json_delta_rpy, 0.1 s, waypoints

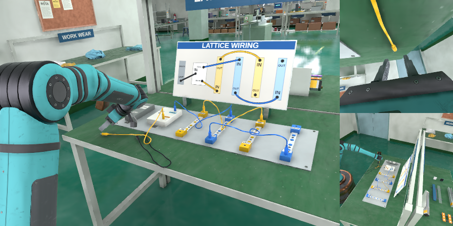R 791 280 44, -10 77 -63, -99 -13 0, 39. Camera -28 -393 503, 85 36 -39, 35 -93 -9

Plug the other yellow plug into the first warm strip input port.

{"arm": {"position": {"x": -0.1, "y": 0.4, "z": -4.4}, "grip": 0.18}}
